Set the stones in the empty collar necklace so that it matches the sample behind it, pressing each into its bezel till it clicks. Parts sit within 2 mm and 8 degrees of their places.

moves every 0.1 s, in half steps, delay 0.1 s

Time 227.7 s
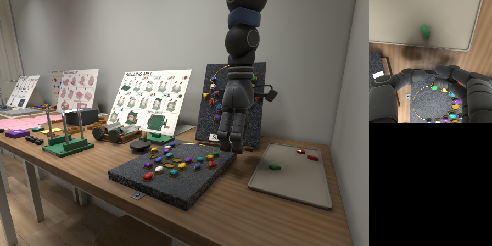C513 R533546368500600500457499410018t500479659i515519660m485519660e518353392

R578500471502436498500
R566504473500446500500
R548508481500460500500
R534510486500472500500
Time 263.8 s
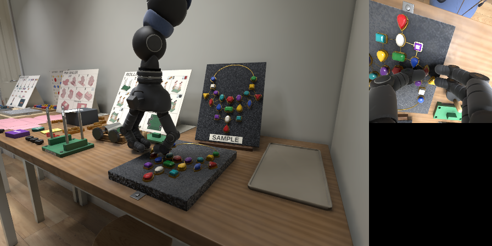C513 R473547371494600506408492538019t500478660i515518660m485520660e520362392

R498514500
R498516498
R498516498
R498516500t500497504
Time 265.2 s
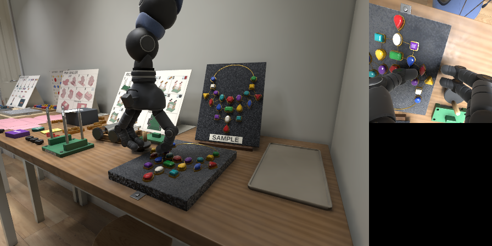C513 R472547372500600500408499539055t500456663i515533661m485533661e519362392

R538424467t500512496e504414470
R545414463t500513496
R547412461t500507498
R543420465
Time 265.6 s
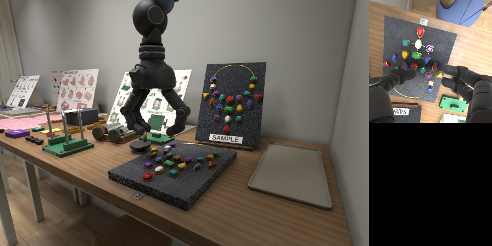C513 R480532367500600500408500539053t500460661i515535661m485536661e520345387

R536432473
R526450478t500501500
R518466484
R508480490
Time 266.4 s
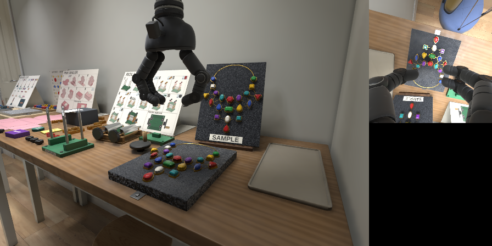C513 R489515359500600500408500539050t500463660i515535661m485536661e516324382

hold
hold
hold
hold
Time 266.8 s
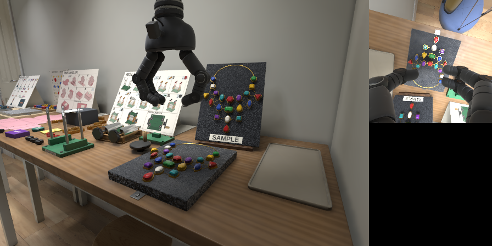C513 R489515359500600500408500539050t500463660i515535661m485536661e516324382

hold
hold
hold
hold
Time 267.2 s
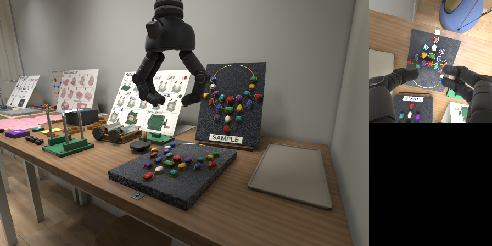C513 R489515359500600500408500539050t500463660i515535661m485536661e516324382

done
